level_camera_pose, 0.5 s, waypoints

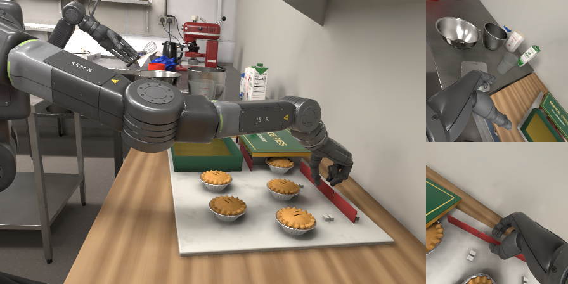R 296 329 723, 7 98 19, 98 -10 19, 20, tips 14 29 124, 24 64 126, 7 64 125, -10 40 66, -21 39 59. L -312 100 1268, 75 54 -39, -27 -29 -92, 96, tips 15 12 123, 21 -106 124, 4 -106 125, -13 -107 122, -28 -104 102. Base. Camera 375, 2 33 95, 100 -7 0
R574582431507598519598490519020t500500500i500500500m500500500r500500500l500500500 L422525567575554461473471408096t500500500i500500500m500500500r500500500l500500500 B500500500

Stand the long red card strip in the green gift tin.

R574585431507598519598490519020
